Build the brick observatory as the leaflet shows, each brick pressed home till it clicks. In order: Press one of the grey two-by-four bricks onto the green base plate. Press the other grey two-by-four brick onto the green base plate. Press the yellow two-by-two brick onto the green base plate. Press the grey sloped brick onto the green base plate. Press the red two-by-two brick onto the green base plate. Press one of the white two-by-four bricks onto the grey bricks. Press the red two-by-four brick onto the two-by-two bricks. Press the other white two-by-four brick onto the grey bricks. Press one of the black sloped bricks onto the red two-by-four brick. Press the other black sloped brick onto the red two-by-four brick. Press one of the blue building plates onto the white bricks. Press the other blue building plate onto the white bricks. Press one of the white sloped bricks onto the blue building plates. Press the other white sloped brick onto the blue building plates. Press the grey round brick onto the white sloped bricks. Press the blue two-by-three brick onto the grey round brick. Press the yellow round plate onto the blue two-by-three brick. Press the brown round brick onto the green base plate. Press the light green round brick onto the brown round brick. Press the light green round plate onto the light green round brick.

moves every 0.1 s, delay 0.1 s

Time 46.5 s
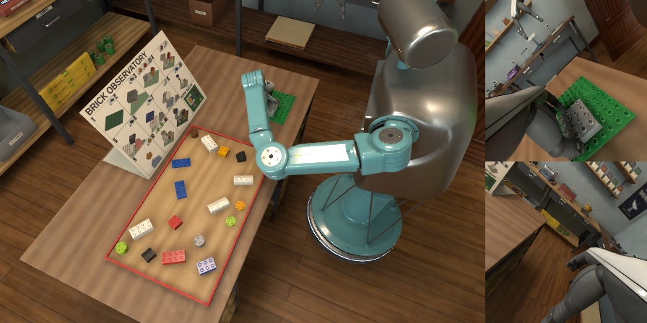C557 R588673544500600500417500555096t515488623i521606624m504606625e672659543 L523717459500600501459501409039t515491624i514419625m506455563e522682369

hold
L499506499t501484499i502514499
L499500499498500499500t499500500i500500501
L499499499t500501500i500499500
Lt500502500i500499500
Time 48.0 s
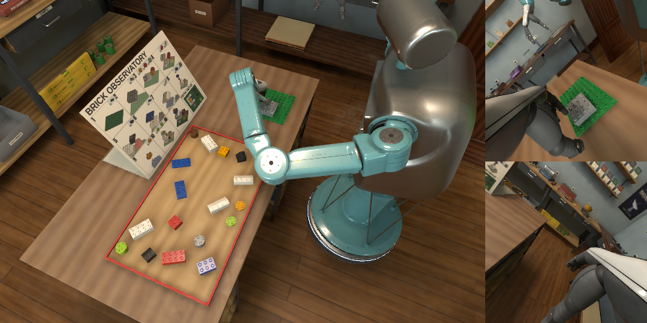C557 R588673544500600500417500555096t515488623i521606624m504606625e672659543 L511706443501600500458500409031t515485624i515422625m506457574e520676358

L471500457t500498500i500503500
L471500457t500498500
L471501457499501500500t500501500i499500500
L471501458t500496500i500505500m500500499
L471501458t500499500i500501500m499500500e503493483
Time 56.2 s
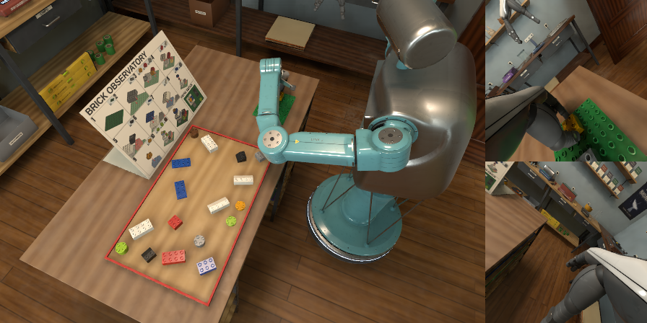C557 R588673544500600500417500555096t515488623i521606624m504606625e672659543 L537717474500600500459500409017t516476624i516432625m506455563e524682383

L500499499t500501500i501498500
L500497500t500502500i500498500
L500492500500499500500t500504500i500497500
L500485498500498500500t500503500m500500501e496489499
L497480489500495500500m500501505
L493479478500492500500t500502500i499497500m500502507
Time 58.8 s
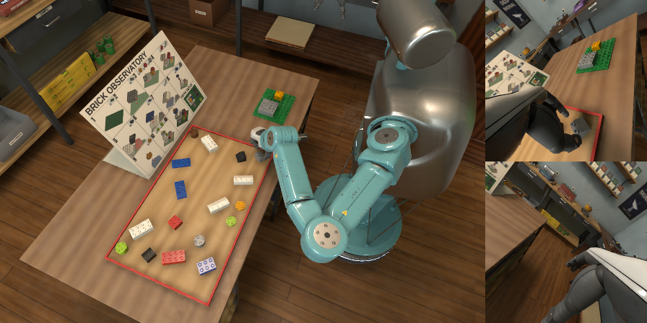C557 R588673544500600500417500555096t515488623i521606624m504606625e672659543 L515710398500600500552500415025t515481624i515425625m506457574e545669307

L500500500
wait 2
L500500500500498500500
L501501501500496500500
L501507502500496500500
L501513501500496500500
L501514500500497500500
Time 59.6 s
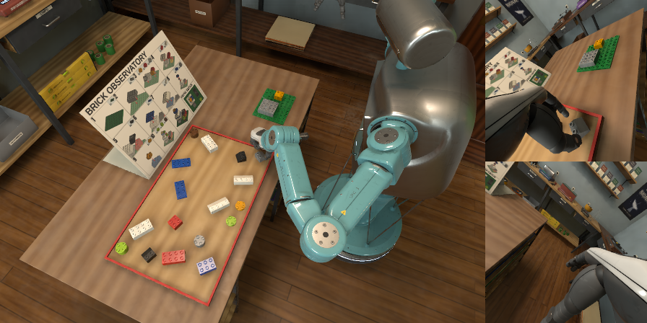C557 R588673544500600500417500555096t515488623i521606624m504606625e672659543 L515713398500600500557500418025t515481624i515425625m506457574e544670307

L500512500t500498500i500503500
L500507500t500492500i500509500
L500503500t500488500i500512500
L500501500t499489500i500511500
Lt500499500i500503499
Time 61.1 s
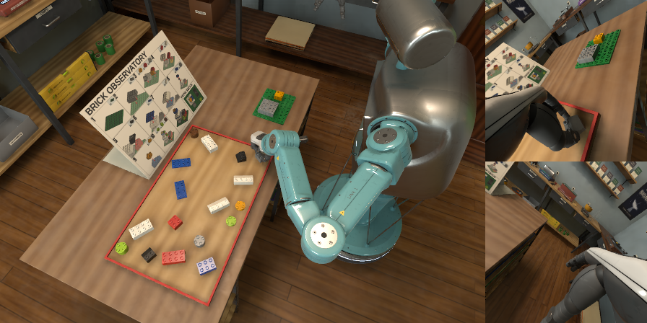C557 R588673544500600500417500555096t515488623i521606624m504606625e672659543 L516716398500600500558500419014t515475624i515434625m507457566e545671307

L501479503500502500500m500500497
L504477510500506500500
L508482522500512500500e483500517
L511490530500516500500m500499499e478504524
L512496533500518500500e477506528
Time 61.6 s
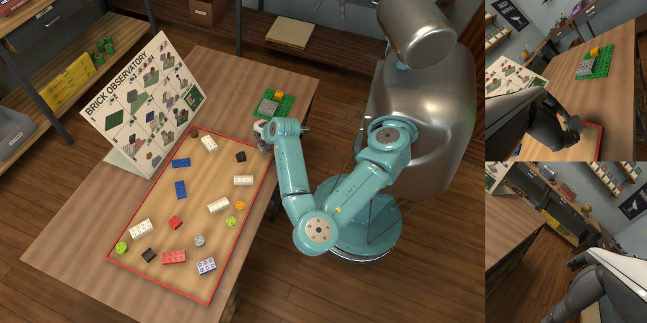C557 R588673544500600500417500555096t515488623i521606624m504606625e672659543 L519707406500600500545500411015t515475624i515434625m507456563e538670313

L512499533500519500500
L513500532500518500500
L513500532500518500500
L512500533500518500500
L512500533500518500500
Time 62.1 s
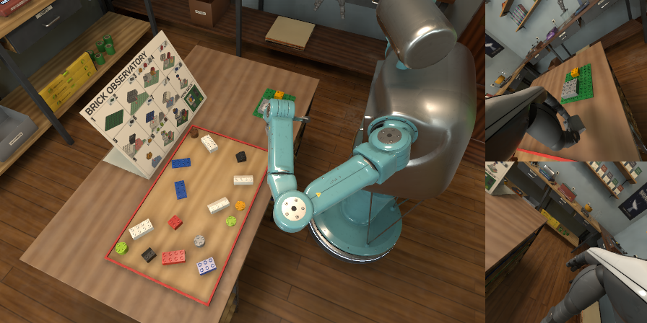C557 R588673544500600500417500555096t515488623i521606624m504606625e672659543 L525706423500600499513499401015t515475624i515434625m507456563e528675330

L512500533501518500500
L512500532501518500500
L512500532500518500500
L513501532500518500500
L512503533501518500500
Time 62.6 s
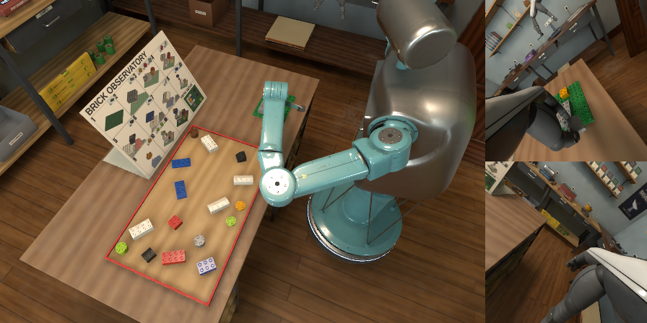C557 R588673544500600500417500555096t515488623i521606624m504606625e672659543 L532707440500600499480499402015t515475624i515434625m507456563e522677349

L511508530501516500500
L509515524500513500500
L507518516500509500500
L503516507
L501511502
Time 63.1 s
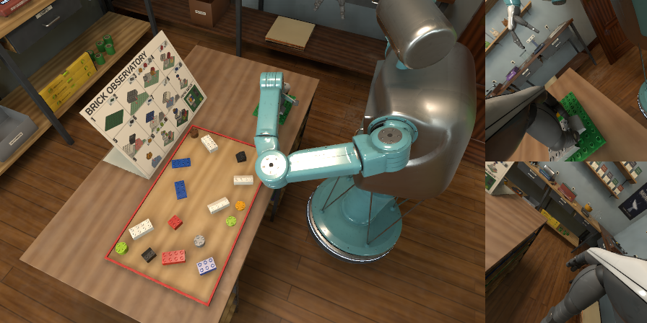C557 R588673544500600500417500555096t515488623i521606624m504606625e672659543 L536713451500600500460500408015t515475624i515434625m507456563e521681361

L500505500500500500500
hold
hold
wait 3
L498501501
L497501503
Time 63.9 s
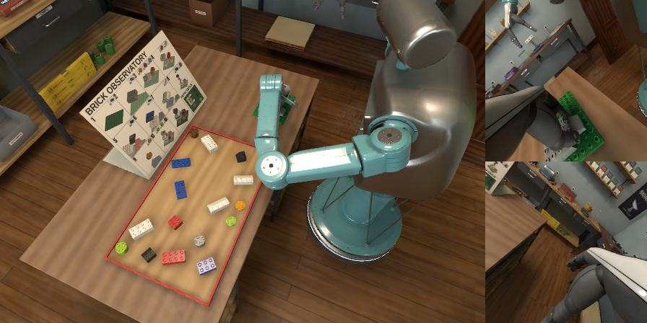C557 R588673544500600500417500555096t515488623i521606624m504606625e672659543 L536715451500600500460500408015t515475624i515434625m507456563e522682361

L499502503
hold
L500502501
L500502501
L501503501
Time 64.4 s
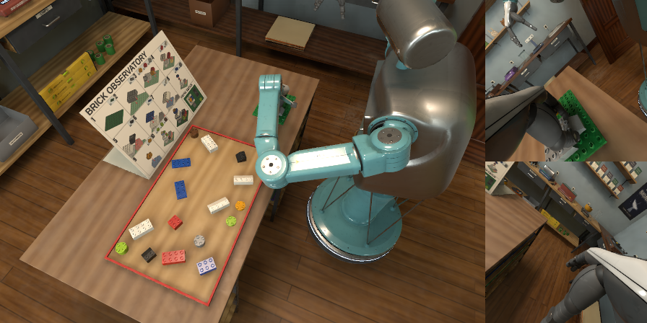C557 R588673544500600500417500555096t515488623i521606624m504606625e672659543 L535716452500600500460500408015t515475624i515434625m507456563e522683362

L501504501
L501505501
L500505500500501500500
hold
L501505500500500500500
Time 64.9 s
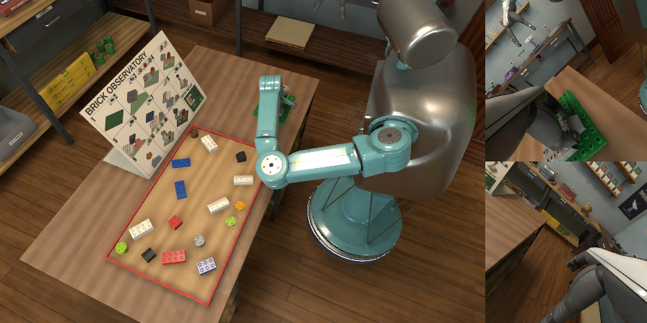C557 R588673544500600500417500555096t515488623i521606624m504606625e672659543 L536716453500600500460500408015t515475624i515434625m507456563e522683362

hold
hold
L500506500t501478493i503521493m500499500
L500507500t501474492i504524492e500500498
L501508500t502473491i505525491
L501508500
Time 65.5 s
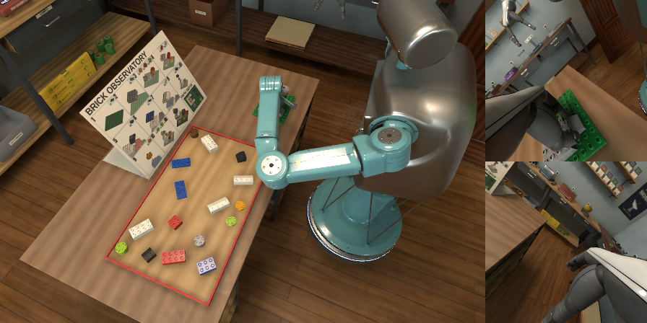C557 R588673544500600500417500555096t515488623i521606624m504606625e672659543 L536717453499600500460500408015t515475624i515434625m507455563e522683362

Li504525491
hold
hold
L501504499499501499500t500486497i501513497
L501500499499501498500t501500500i501500500
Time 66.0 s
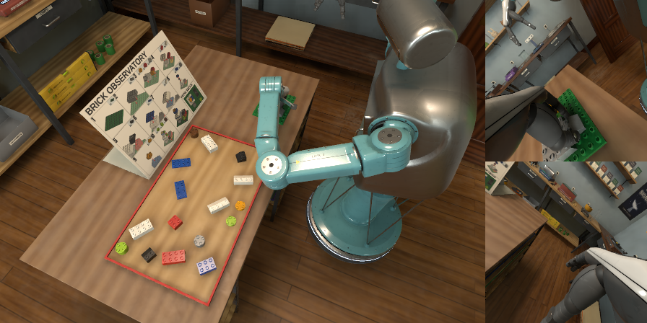C557 R588673544500600500417500555096t515488623i521606624m504606625e672659543 L535717453499600500460500408015t516474624i517434625m507455563e522683362

Lt500501500i501499500
L500500500t500502500i501499500
L500499500t500502500i501499500
L500497500t500502500i501498500
L500491500t500503500i501497500
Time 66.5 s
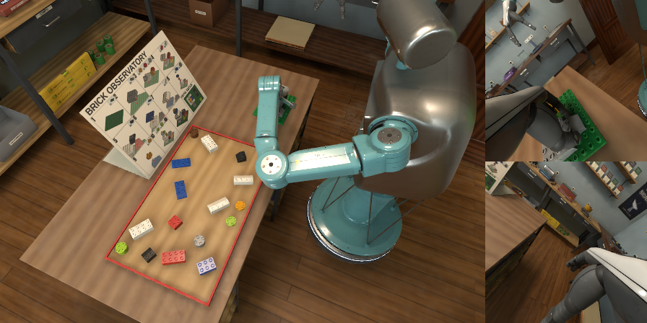C557 R588673544500600500417500555096t515488623i521606624m504606625e672659543 L536717453501600500460500408020t516478624i518431626m507455563e522683362

L499485498500499500500t500502500m500500501
L493480490500497500500i499498500m500501505
L484479479500494500500t499502500i497497500m500500506
L476483468500490500500i497497500m500500506
L470491460500487500500m499500505
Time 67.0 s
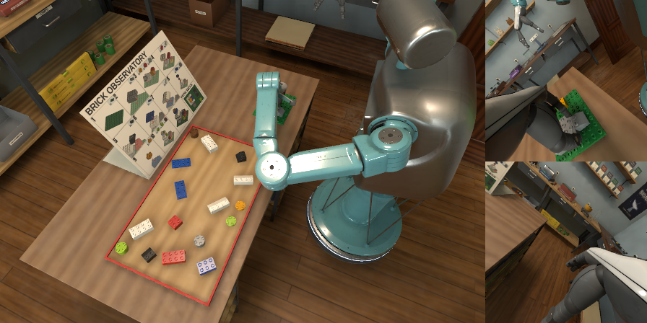C557 R588673544500600500417500555096t515488623i521606624m504606625e672659543 L530707445501600500468500405024t516480624i516427626m507455569e521678354

L467497456499486500500m499501505
L467499455499486500500e511492456
L467500455500486500500
L467500454500486500500
L467501455500486500500m500500501
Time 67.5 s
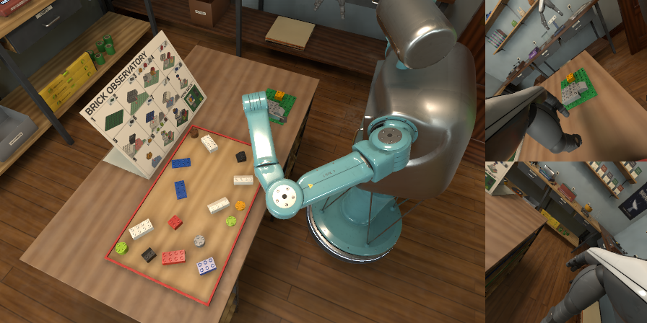C557 R588673544500600500417500555096t515488623i521606624m504606625e672659543 L512707421501600500493500400025t515481624i516426626m506456573e527675331

L466500455499486500500
L466500455499486500500
L467500455500486500500
L467501455500486500500
L467500455500486500500e514490481
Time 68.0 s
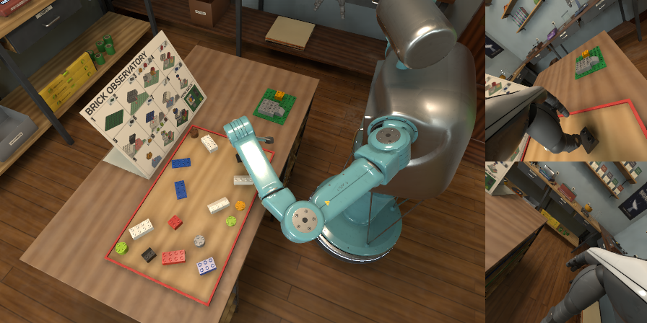C557 R588673544500600500417500555096t515488623i521606624m504606625e672659543 L494707398501600500518500402025t515481624i516426626m506456574e536672316

L467500455499486500500
L467500455499486500500
L467501455500486500500
L466500455500486501500
L467500456499486501500
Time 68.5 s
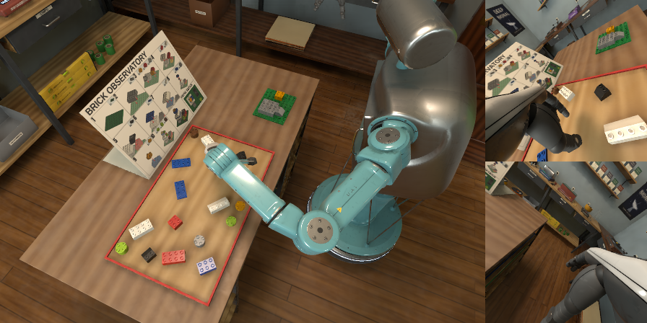C557 R588673544500600500417500555096t515488623i521606624m504606625e672659543 L477707374501600501543500410025t515481624i516426626m506456574e541669310

L467500455499486500500
L467500455500485500500
L467500455500486501500
L467500455499486501500e494497506
L467501457499486500500e489496511
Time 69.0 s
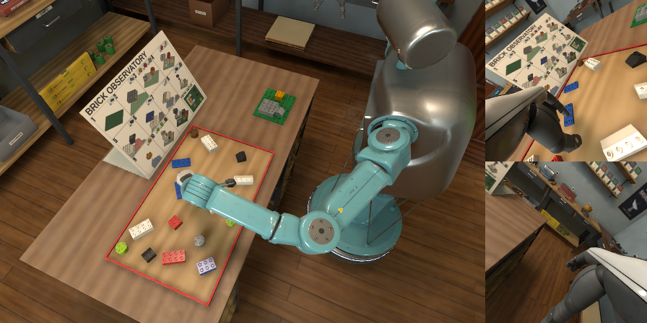C557 R588673544500600500417500555096t515488623i521606624m504606625e672659543 L459707351501600501564500423025t515481624i516426626m506456574e540668311

L471503463499488500500
L478506471499491501500
L486508482499494501500
L493509491
L497507498
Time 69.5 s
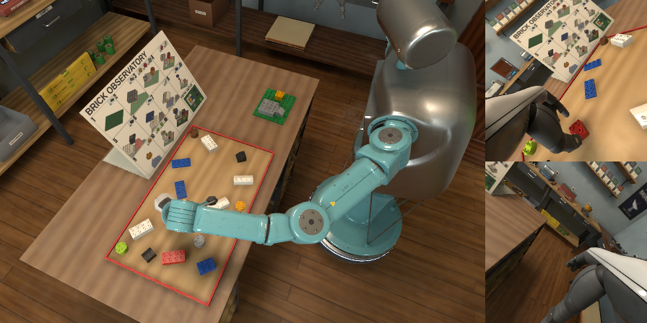C557 R588673544500600500417500555096t515488623i521606624m504606625e672659543 L449710337501600501575500433025t515481624i516426626m506456574e535668317

hold
hold
L500500500500499500500
hold
hold
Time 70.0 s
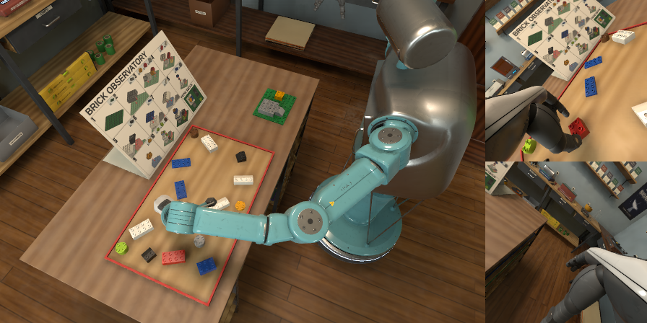C557 R588673544500600500417500555096t515488623i521606624m504606625e672659543 L449711337501600500575500434025t515481624i516426626m506456574e535669317

hold
L501501500
L501503500499499501500
L500508500
L500513500500499500500
L500513500
L500508500t500497500i500504499
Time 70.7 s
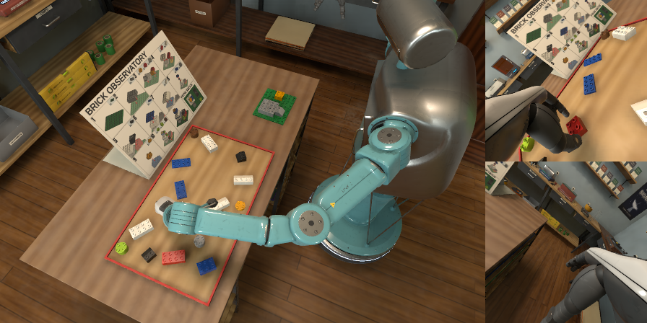C557 R588673544500600500417500555096t515488623i521606624m504606625e672659543 L449715337500600500576500435025t515481624i516426626m506456574e536670316

L500504500t500492500i500510499
L500503500t500488500i500513500
Lt500489500
Lt500498499i500501499
Lt500491497i501508496m500500497
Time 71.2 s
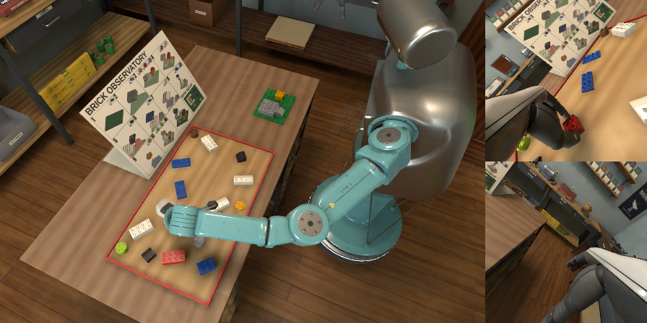C557 R588673544500600500417500555096t515488623i521606624m504606625e672659543 L449716337500600500576500435016t515475625i515433627m506456574e536671316

Lt501484495i502515494
Lm500500497
Lt501482495i502517495m500500497
Lm500500497
Lm500500497
Lm500500497
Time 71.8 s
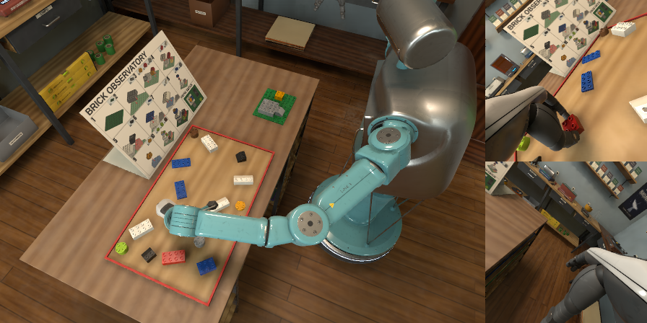C557 R588673544500600500417500555096t515488623i521606624m504606625e672659543 L449716337500600500576500435014t515474624i515433625m506456569e536671316

L500498500
L500494500m500500497
L501487501
L503479504500501501500m500500497
L509478516500504501500
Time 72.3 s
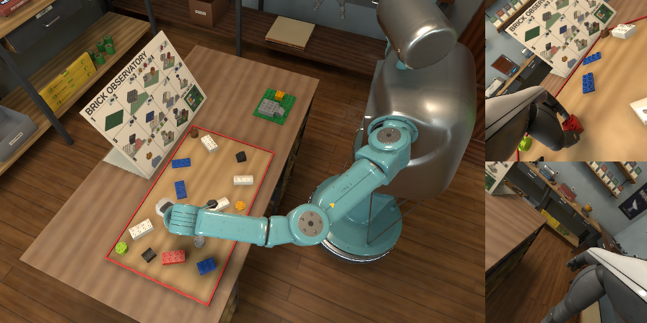C557 R588673544500600500417500555096t515488623i521606624m504606625e672659543 L449713338500600500576500435014t515474624i515433625m506456565e537669315

L518483532500509500500
L524491544500512499500m500499499
L527496548500512499500
L528499549500513500500e504499496
L528500549501513500500e500498499
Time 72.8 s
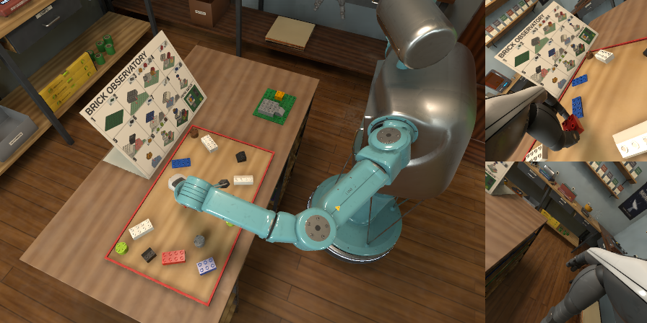C557 R588673544500600500417500555096t515488623i521606624m504606625e672659543 L460706357500600499564500423015t515474624i515433625m506455563e539669312

L527500548501513499500
L527501549501513499500
L527501549500513500500
L528500549500513500500
L528500548500513499500
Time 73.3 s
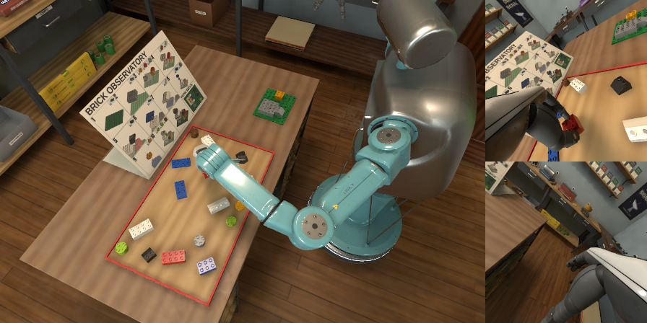C557 R588673544500600500417500555096t515488623i521606624m504606625e672659543 L475706382499600499544500410015t515474624i515433625m506455563e537670315

L527500548501513499500
L527500549501513500500
L527500549500513500500e485503522
L527500549500513500500
L527499548501512500500
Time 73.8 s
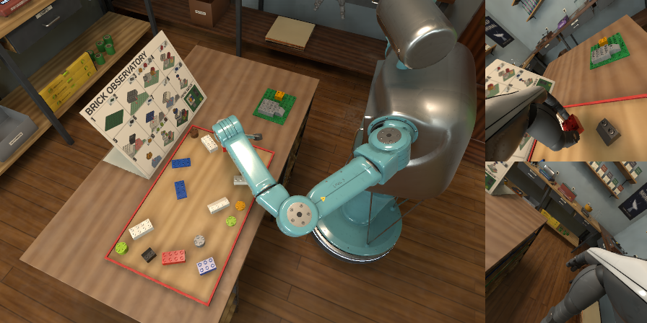C557 R588673544500600500417500555096t515488623i521606624m504606625e672659543 L489707408499600499522500402015t515474624i515433625m506455563e529673326

L527500548501512499500
L527500549500513499500
L527500549500513500500
L527500548501513500500
L527500548501513500500e490500540
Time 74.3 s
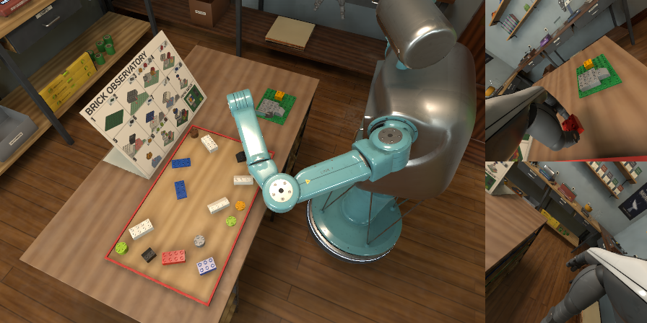C557 R588673544500600500417500555096t515488623i521606624m504606625e672659543 L504706433500600500499500400015t515474624i515433625m506455563e522676345

L527500549500513500500
L527499549500512500500
L528500548501512500500
L527501548501513500500
L527503548501513501500
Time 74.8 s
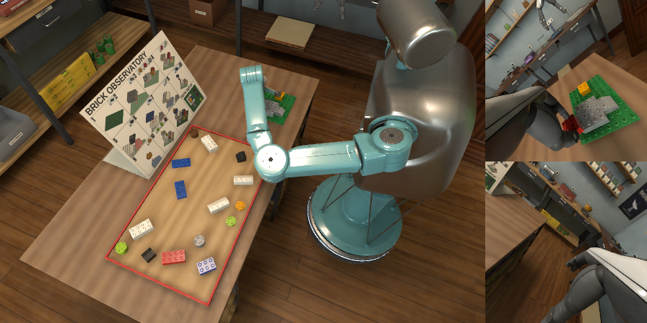C557 R588673544500600500417500555096t515488623i521606624m504606625e672659543 L519707458500600500476500403015t515474624i515433625m506455563e520676370

L525507544500511501500
L520514535500509500500
L513517523501506500500
L506516510501503500500e504505508
L501511502
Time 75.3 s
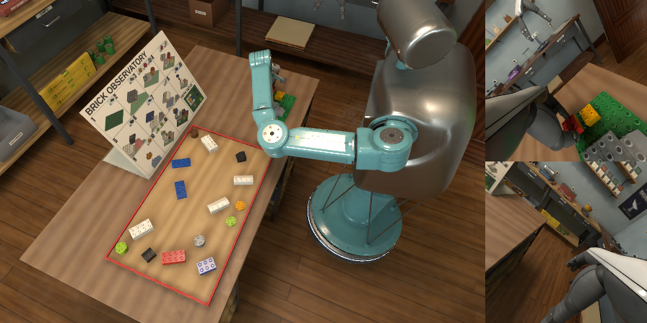C557 R588673544500600500417500555096t515488623i521606624m504606625e672659543 L529712476500600500460500408015t515474624i515433625m506455563e524678386

hold
L500502500
hold
hold
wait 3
L503500500
